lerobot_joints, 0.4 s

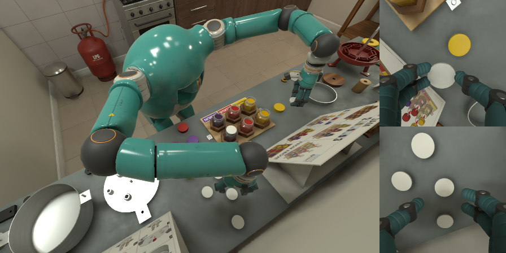R joints 134 72 -102 97 109 -79 0, 547 -230 879, 0 -1 -100, 66 75 -1, 53, tips 0 -36 145, 12 34 147, -12 34 147. L joints 111 75 -65 101 98 -96 -6, 532 242 908, 4 0 -100, -52 86 -2, 32, tips 0 25 145, 12 -24 146, -12 -25 146. Torso joints 352. Base. Camera 571 -420 1464, -42 39 -82, 74 67 -6
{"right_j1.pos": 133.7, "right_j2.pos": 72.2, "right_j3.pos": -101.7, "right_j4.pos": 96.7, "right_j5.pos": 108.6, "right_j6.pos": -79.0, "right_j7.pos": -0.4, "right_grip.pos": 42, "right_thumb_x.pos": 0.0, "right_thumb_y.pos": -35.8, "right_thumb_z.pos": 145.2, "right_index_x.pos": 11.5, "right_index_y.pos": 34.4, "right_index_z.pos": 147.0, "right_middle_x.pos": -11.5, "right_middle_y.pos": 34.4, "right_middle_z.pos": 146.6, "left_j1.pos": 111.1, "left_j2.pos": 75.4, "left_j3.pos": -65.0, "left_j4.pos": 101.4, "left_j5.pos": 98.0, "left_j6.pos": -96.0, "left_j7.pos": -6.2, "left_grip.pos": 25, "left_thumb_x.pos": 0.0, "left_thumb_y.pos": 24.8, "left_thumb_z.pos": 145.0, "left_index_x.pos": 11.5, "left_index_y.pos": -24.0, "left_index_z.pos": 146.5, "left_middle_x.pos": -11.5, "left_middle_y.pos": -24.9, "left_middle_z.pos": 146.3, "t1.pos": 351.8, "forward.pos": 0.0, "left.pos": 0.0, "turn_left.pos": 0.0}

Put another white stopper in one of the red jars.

{"right_j1.pos": 132.0, "right_j2.pos": 71.7, "right_j3.pos": -101.7, "right_j4.pos": 96.3, "right_j5.pos": 108.3, "right_j6.pos": -77.7, "right_j7.pos": -0.6, "right_grip.pos": 38, "right_thumb_x.pos": 0.0, "right_thumb_y.pos": -32.2, "right_thumb_z.pos": 144.7, "right_index_x.pos": 11.5, "right_index_y.pos": 30.9, "right_index_z.pos": 146.5, "right_middle_x.pos": -11.5, "right_middle_y.pos": 31.4, "right_middle_z.pos": 146.6, "left_j1.pos": 111.2, "left_j2.pos": 75.3, "left_j3.pos": -65.2, "left_j4.pos": 101.2, "left_j5.pos": 97.8, "left_j6.pos": -96.2, "left_j7.pos": -6.3, "left_grip.pos": 14, "left_thumb_x.pos": 0.0, "left_thumb_y.pos": 7.5, "left_thumb_z.pos": 139.1, "left_index_x.pos": 11.5, "left_index_y.pos": -10.9, "left_index_z.pos": 142.4, "left_middle_x.pos": -11.5, "left_middle_y.pos": -11.9, "left_middle_z.pos": 142.4, "t1.pos": 351.8, "forward.pos": -0.2, "left.pos": 0.0, "turn_left.pos": 0.0}
